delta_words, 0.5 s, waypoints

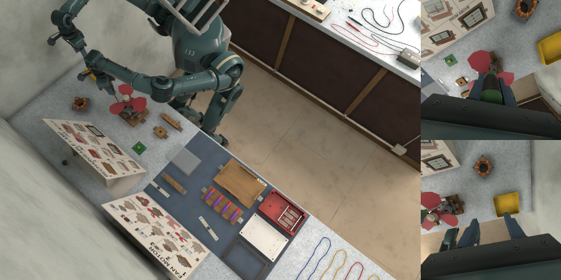R -604 1126 930, 0 100 -1, -76 0 65, 56. L -461 1173 766, 0 100 0, -14 0 99, 29. Base. Camera 1422, 0 92 40, 100 0 0

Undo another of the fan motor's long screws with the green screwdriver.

R down 1 tipaway 0 L right 2 down 2 near 2 ccw 69 close 28 B500500500
